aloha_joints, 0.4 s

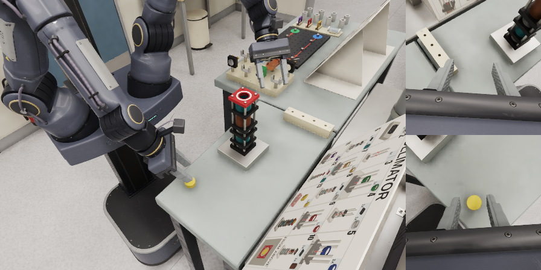R joints -48 45 -40 114 67 26 83, 459 -12 70, 27 39 -88, 82 -58 0, 40. L joints -2 19 -50 114 65 51 53, 443 358 136, 58 -40 -70, -57 -82 0, 59. Torso joints 584. Base. Camera 834 -220 630, -56 41 -72, 67 74 -9
[-0.040, 0.337, -0.877, 1.985, 1.127, 0.894, 0.920, 0.54, -0.845, 0.779, -0.691, 1.995, 1.176, 0.456, 1.446, 0.37, 0.584, 0.000, 0.000, 0.000]

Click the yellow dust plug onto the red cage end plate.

[-0.043, 0.338, -0.878, 1.985, 1.126, 0.894, 0.921, 0.54, -0.808, 0.793, -0.650, 1.998, 1.217, 0.429, 1.394, 0.37, 0.584, 0.000, 0.000, 0.000]
